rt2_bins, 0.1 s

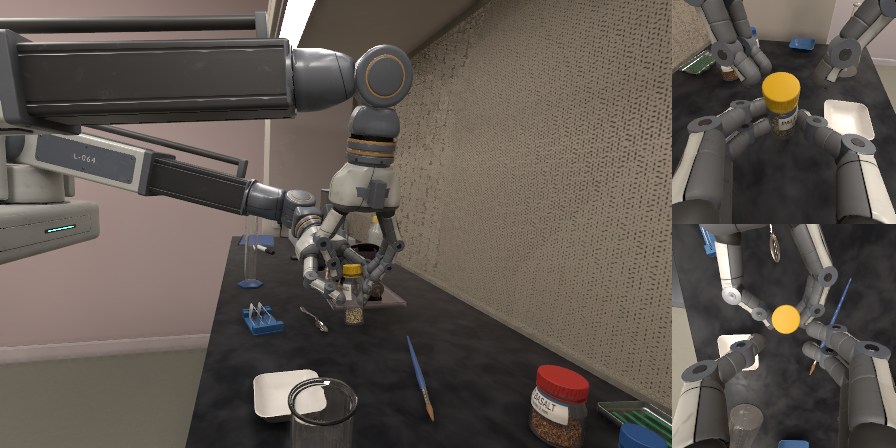R 707 -143 152, -2 21 -98, 98 19 2, 39, tips 0 -28 145, 12 30 147, -12 27 147. L 705 -119 107, 33 -84 -42, -94 -34 -7, 21, tips 0 18 145, 12 -21 146, -12 -19 146. Camera 627 -588 268, 11 99 -12, 99 -10 5

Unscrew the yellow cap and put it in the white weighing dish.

0 128 130 128 126 126 128 180 128 128 128 128 128 128 128 127 127 128 128 128 128 128 128 243 128 128 128 128 128 128 128 128 128
